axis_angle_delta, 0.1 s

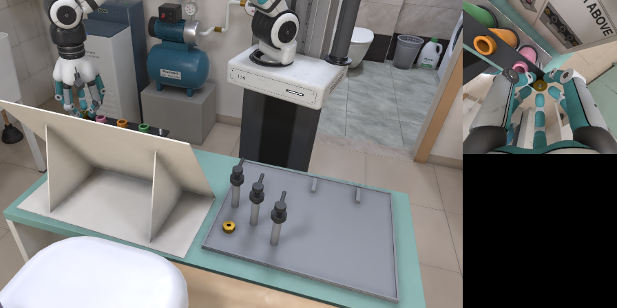R 586 -289 135, -1 0 -100, -1 -100 0, 32, tips 0 -24 147, 23 -7 146, 14 20 147, -14 20 147, -23 -8 146. Base. Camera 1134 447 634, -71 -38 -60, -50 86 5

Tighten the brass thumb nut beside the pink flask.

position: 0.0 0.0 -0.2; rotation: 0.00 0.00 1.00 24.0; gripper: 3.2; thumb: 0.0 0.0 0.0; index: -0.1 0.0 0.0; middle: 0.0 0.0 0.0; ring: 0.0 -0.1 -0.1; little: 0.0 0.0 0.0
